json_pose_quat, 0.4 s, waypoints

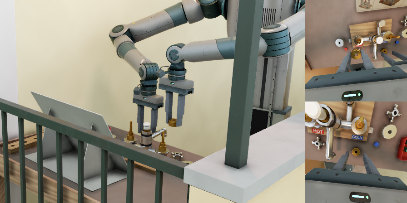R 448 -331 65, 0 0 -100, -18 -98 0, 57. L 551 -157 173, 0 0 -100, -18 -98 0, 39. Base. Camera 2038 575 701, -84 -47 -26, -50 87 4
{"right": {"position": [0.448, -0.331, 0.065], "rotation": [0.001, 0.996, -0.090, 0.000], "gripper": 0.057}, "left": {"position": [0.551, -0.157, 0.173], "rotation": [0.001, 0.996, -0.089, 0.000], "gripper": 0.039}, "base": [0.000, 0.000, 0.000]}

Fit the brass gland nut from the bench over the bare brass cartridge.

{"right": {"position": [0.448, -0.331, 0.015], "rotation": [0.001, 0.996, -0.090, 0.002]}, "left": {"gripper": 0.026}}
